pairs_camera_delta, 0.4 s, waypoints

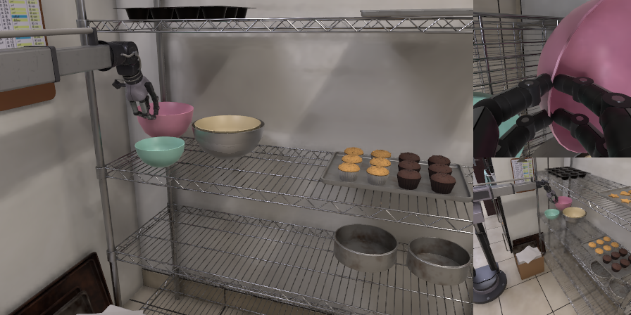R -298 -149 1387, 17 66 73, 28 -74 61, 0, tips 20 -5 146, 18 9 147, -18 8 147, -18 -7 145. Camera 448, -1 -95 -32

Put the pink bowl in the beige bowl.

position x=+33 y=-27 z=-25 rotation rx=+11.6 ry=+4.0 rz=-5.0 thumb thumb_x=-2 thumb_y=+11 thumb_z=-6 index index_x=+0 index_y=-20 index_z=-10 middle middle_x=+0 middle_y=-20 middle_z=-10 ring ring_x=+0 ring_y=+16 ring_z=-8
